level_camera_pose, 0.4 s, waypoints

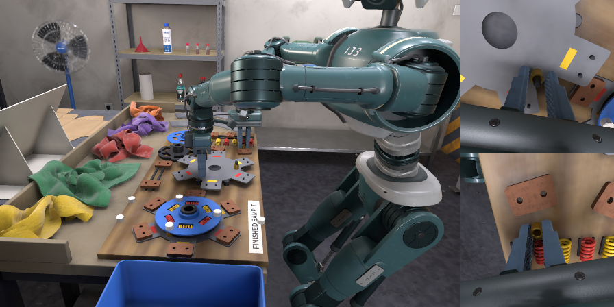R 56 425 1044, 0 100 0, -99 0 -12, 14. L -71 405 795, -1 100 0, 12 0 -99, 22. Base. Camera 455, 1 40 91, 100 -2 0
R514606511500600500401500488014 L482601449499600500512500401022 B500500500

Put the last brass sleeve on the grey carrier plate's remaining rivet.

R509600506500600500403500477000 L479590443499600500508500400022
